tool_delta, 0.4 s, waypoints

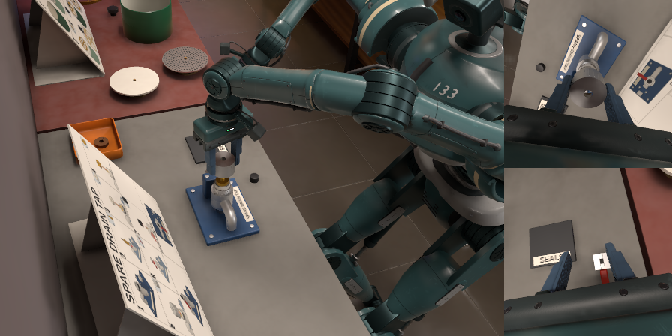R -37 871 1155, -60 76 -25, -38 0 92, 52. L -12 784 845, 2 100 0, -82 1 -57, 48. Base. Camera 1715, 4 68 73, 100 -6 0

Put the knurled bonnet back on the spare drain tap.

R485518513497500503500 L500500499499499501490 B500499500
